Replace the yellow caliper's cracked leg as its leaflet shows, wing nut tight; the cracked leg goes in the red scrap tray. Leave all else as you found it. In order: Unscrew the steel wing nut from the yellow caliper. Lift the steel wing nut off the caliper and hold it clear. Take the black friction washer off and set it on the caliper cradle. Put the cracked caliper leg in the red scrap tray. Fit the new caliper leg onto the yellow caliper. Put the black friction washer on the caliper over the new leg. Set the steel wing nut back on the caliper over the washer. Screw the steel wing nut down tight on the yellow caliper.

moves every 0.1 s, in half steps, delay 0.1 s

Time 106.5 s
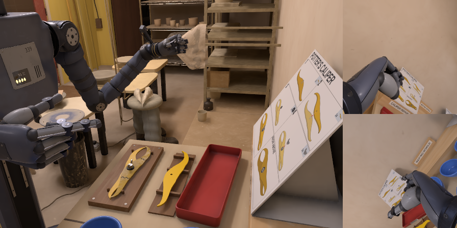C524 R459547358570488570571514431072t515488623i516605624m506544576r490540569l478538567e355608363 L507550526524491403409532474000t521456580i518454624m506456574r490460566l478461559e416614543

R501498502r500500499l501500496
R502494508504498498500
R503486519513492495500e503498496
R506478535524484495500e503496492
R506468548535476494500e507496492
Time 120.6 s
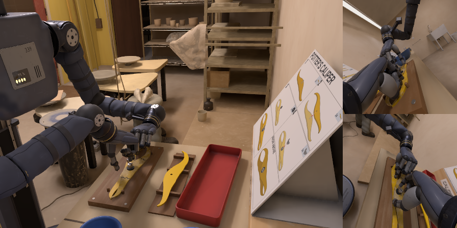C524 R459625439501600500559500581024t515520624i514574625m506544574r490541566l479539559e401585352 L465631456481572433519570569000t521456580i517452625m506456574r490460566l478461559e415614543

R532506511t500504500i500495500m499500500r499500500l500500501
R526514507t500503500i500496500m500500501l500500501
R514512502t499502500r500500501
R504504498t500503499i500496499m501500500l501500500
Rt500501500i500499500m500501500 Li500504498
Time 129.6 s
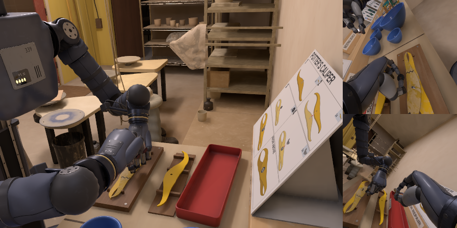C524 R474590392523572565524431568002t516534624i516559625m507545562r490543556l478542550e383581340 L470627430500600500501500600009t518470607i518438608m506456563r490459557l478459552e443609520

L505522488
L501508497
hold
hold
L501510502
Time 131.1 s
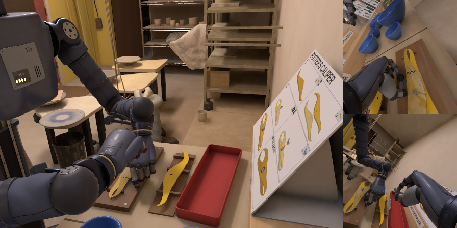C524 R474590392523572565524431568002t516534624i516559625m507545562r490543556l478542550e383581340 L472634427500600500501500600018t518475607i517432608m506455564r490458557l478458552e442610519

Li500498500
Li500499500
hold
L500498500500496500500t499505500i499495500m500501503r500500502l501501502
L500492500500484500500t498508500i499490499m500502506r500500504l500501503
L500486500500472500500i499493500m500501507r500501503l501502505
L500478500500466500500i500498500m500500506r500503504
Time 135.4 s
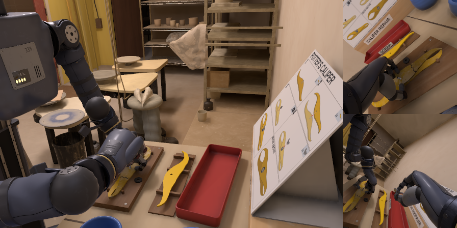C524 R474590392523572565524431568002t516534624i516559625m507545562r490543556l478542550e383581340 L465633441500600500406500535020t516480607i517434608m506456572r490460564l479461558e423618521

L500494500t500496498i501508497m500500497r500500497
L500486500t500496498i502509497m500500497l500500498
L500480500t499495497i502510496m500500497r500499498l500499498
L500476500
L500474500t499494497i501511495m500500497r500499498l500499498
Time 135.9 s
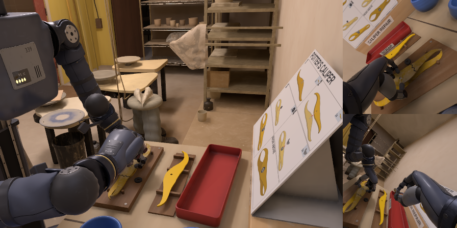C524 R474590392523572565524431568002t516534624i516559625m507545562r490543556l478542550e383581340 L465630441500600500406500535019t517479608i518433609m506456567r490460560l479460554e424618520

L502470499
L510456497m500500497r500499498l500499498
L522446495498500496500e535490476
L550460488497502490500e543486487
L578482481495504485500t499494496m500499499r499499498l500499499
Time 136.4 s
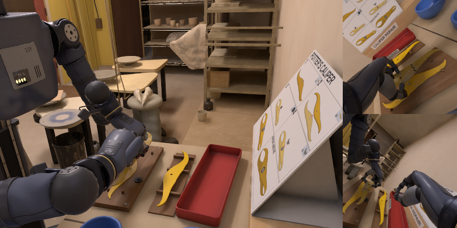C524 R474590392523572566524431568002t516534624i516559625m507545562r490543556l478542550e383581340 L469619440503600499406503535019t517478608i517433609m506456564r490459558l478459552e429616515

L592494478494506483500
L594498477494506483500
L594498477493504481500
L592498478493504481500
L592498478493506481500
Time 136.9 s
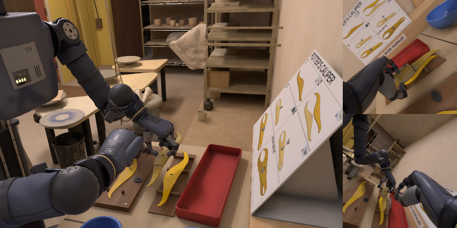C524 R474590392523572565524431568002t516534624i516559625m507545562r490543556l478542550e383581340 L494618433518598494410519539019t517478608i517433609m506455563r490458556l478458551e439612514

L592500478493506481500e536480500
L590504479493504481500e533480499
L588508480494504483500
L580512482494504483500
L570512483495504485500
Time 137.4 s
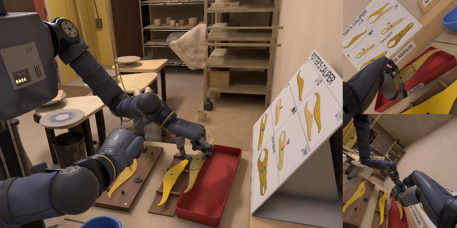C524 R474590392523572565524431568002t516534624i516559625m507545562r490543556l478542550e383581340 L519618427532594487416535541019t517478608i517433609m506455563r490458556l478458551e448607513

L560512485495504487500t497494496r500499499
L548510489495504489500
L529506494496502493500
hold
hold
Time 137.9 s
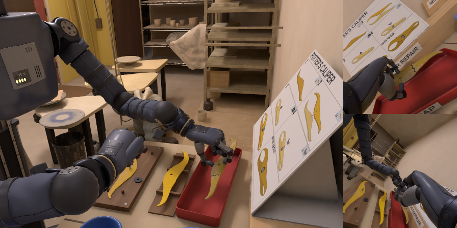C524 R474590392523572565524431568002t516534624i516559625m507545562r490543556l478542550e383581340 L532621424540590483420543542019t515478608i517433609m506455563r490457556l478458551e452604510

hold
L500520500496498502500
L500540500492496502500
L498548501492496502500
L498542501493498504500
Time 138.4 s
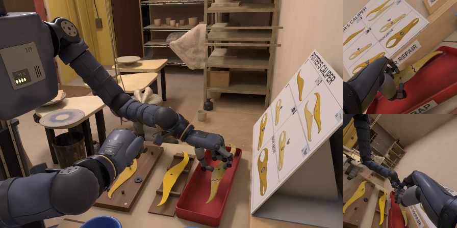C524 R474590392523572565524431568002t516534624i516559625m507545562r490543556l478542550e383581340 L532626424540590481419544539019t515478608i517433609m506455563r490457556l478458551e449605510

L498534501495498503500
L500526500494498501500t500496498i502509496
Lt500498499i501503499
L498504501t500501500i500499500
Lt499503500i499498500
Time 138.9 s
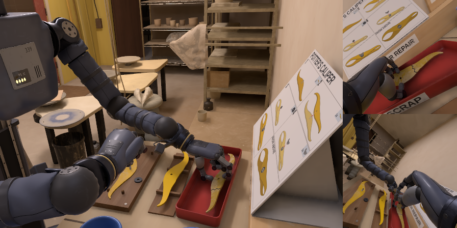C524 R474590392523572565524431568002t516534624i516559625m507545562r490543556l478542550e383581340 L532633424538589477418544536019t515478608i518433609m506455563r490457556l478458551e446608509

Lt499504500i499496500
Lt498505500i499495500
Lt499505499i499494499m500501505r500502504l501502503
L500502500t500504499m500501506r500501504l500501503
Lt501503499i500498499m500500506r500502507l501502505
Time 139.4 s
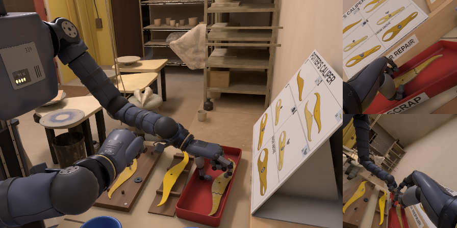C524 R474590392523572565524431568002t516534624i516559625m507545562r490543556l478542550e383581340 L532633424538589477418544536027t514483607i516426609m506456565r490458558l478459553e446608509

Lt502502499i500500499m500500506l500501503
L500502500500500500500t503501499m500500505r500500504
Lr500500502l500500502
Lm500500502r500500502
L499498498t502501499r500500502
L499482498l501500502e509494504
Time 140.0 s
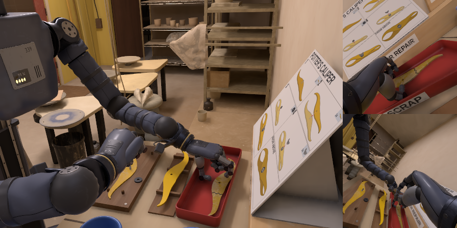C524 R474590392523572565524431568002t516534624i516559625m507545562r490543556l478542550e383581340 L532633424538590477418544536028t516483607i516426608m506456573r490459564l478461557e446608509

L500460500500500500500t501504501i500497500r500500501
L496440502505498509500t499502500
Rt501511496i501491497 L484434504509496518500t499499500
L451456509513496521500
L419484516513498521500
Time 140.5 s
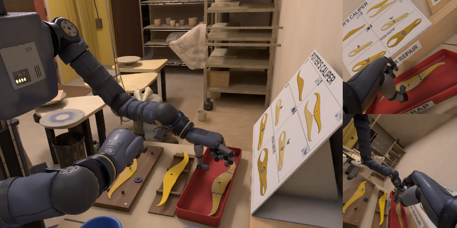C524 R474590392523572565524431568002t516535624i516559625m507545562r490543556l478542550e383581340 L530622424532593481415537536030t517485607i516423608m506456574r490459566l479461559e451604509

L404498519511498521500
L405502521511496521500
L417516517514496522500e484512504
L430528513514498522500e497502508
L446536509512498523500e508496507
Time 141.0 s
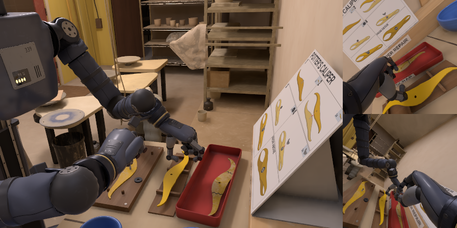C524 R474590392523572566524431568002t516535624i516559625m507545562r490543556l478542550e383581340 L506621429514599492408516537029t516483607i516423608m506456574r490459566l479461559e446608511

L463538507511496521500e506496499
L482524505507498514500
L494508501503500505500
hold
Rt500509497i501490496
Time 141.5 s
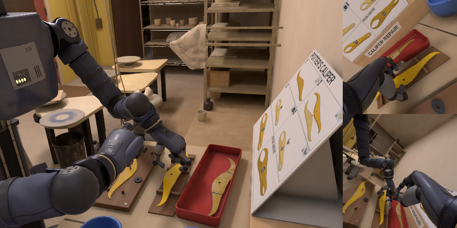C524 R474590392523572565524431568002t516535624i516559625m507545562r490543556l478542550e383581340 L497628431500600500407500536029t516483607i516423608m506456574r490459566l479461559e446608511

L500502500
L500516500
L500530500
L500530500
L500524500t500495500i500504500
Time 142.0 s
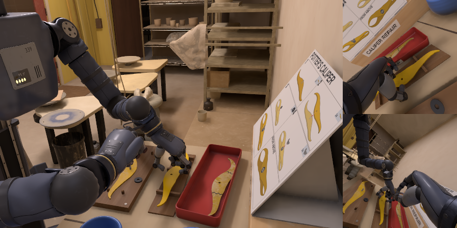C524 R474590392523572565524431568002t516535624i516559625m507545562r490543556l478542550e383581340 L497632431500600500407500536029t516483607i516423608m506456574r490459566l479461559e445608512

L500516500t500494500i500505500
Li500505500
Li500505500
L498500501i500505500
Lt500502500i500501500
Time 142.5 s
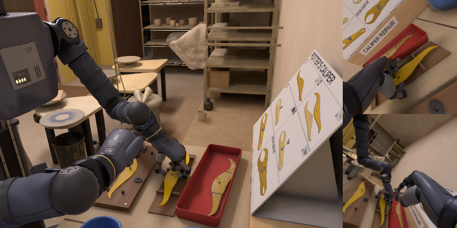C524 R474590392523572565524431568002t516535624i516559625m507545562r490543556l478542550e383581340 L497635431500600500407500536020t516477607i517429608m506456574r490459566l479461559e444609512

Lt500500499i500502499m500500499r500500499
Lt500496498i501505498m500500497r500500497l500500497
Lt500493498i501507497
Lm500500497r500500497
Lt501491498i501509497m500500497r500500497l501499498
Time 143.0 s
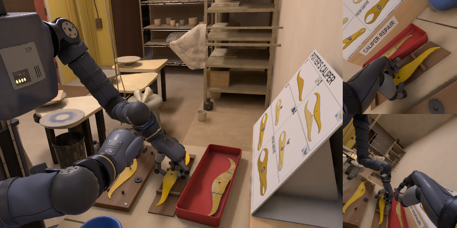C524 R474590392523572565524431568002t516535624i516559625m507545562r490543556l478542550e383581340 L497635431500600500407500536019t516477606i517431607m506456572r490460564l479460557e444609512

Lm500500497l501499498
Lm500500497r500500497l501499498
Lm500500497l500500498
L500492500m500500497r500499497l500500498
L500480500
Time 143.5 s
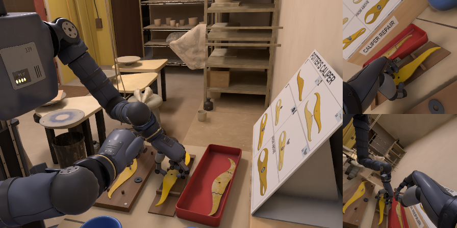C524 R474590392523572565524431568002t516535624i516559625m507545562r490543556l478542550e383581340 L497635431500600500407500536018t517476606i517432607m506456567r490460560l479459554e444609512

L498458501m500500497r500499498l500499498
L488442504
L455456514m500499498r500499498
L422482524
L411498527e466520531
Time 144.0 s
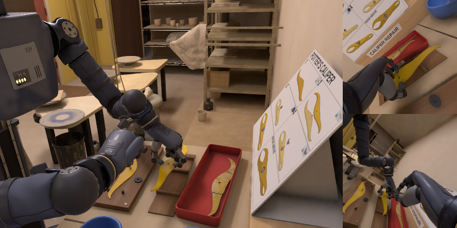C524 R475590392523572566524431568002t516535624i516559625m507545562r490543556l478542550e383581340 L492625432500600499407500536018t517476607i517432607m506456563r490458557l478459552e445609512

L412500526e468516530
L422504524
L434508520
L446512516
Rt499510497 L457512513
